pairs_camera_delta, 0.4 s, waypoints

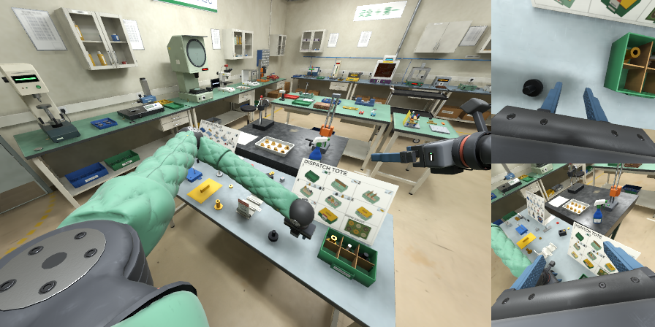R 401 -27 438, -19 -3 98, 97 -18 18, 110. L 229 301 709, 20 64 74, 77 36 -53, 42. Base. Camera 758, 0 -82 -57

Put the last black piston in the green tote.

R: position x=+0 y=+0 z=+1 | L: position x=-108 y=-15 z=+24 rotation rx=-0.6 ry=-0.5 rz=+0.7 | base forward=+0 left=+0 turn_left=+0.0
